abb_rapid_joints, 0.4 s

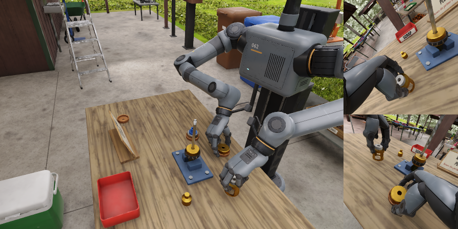R joints 53 34 -62 112 -148 74 -94, 440 110 15, -6 34 -94, 100 7 -4, 33, tips 17 12 124, 26 79 125, 6 45 63, -14 43 57. L joints 97 91 -123 127 42 -36 78, 547 269 66, -1 0 -100, -100 8 1, 38, tips 16 -20 123, 26 -75 125, 6 -74 124, -14 -42 56. Torso joints 601. Base. Camera 947 520 625, -44 -68 -58, -84 54 1
T_ROB_R: MoveAbsJ [52.5,33.5,-62.4,112.3,-148.3,73.6,-93.6], vmax, fine, tool0;
T_ROB_R: g_MoveTo 33.4;
T_ROB_R: Set_thumb [17.0,11.8,123.5];
T_ROB_R: Set_index [26.4,78.8,124.8];
T_ROB_R: Set_middle [5.6,44.7,63.4];
T_ROB_R: Set_ring [-13.6,42.9,56.8];
T_ROB_L: MoveAbsJ [97.3,91.4,-122.9,127.1,42.1,-35.9,77.7], vmax, fine, tool0;
T_ROB_L: g_MoveTo 38.0;
T_ROB_L: Set_thumb [16.0,-19.8,123.5];
T_ROB_L: Set_index [26.1,-74.8,124.8];
T_ROB_L: Set_middle [5.6,-74.0,124.3];
T_ROB_L: Set_ring [-13.5,-42.4,56.4];
Set_torso [601.3];
Set_base [0.0,0.0,0.0];

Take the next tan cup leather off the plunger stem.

T_ROB_R: MoveAbsJ [52.6,33.5,-62.4,112.3,-148.2,73.8,-93.6], vmax, fine, tool0;
T_ROB_R: g_MoveTo 41.1;
T_ROB_R: Set_thumb [17.7,4.9,123.6];
T_ROB_R: Set_index [27.6,86.0,124.8];
T_ROB_R: Set_middle [5.6,44.7,65.4];
T_ROB_R: Set_ring [-13.6,41.9,57.8];
T_ROB_L: MoveAbsJ [97.4,91.5,-122.9,127.2,42.2,-36.0,77.6], vmax, fine, tool0;
T_ROB_L: g_MoveTo 22.8;
T_ROB_L: Set_thumb [18.8,-43.9,117.4];
T_ROB_L: Set_index [25.1,-62.8,122.5];
T_ROB_L: Set_middle [5.6,-62.0,120.4];
Set_base [0.1,0.0,0.0];
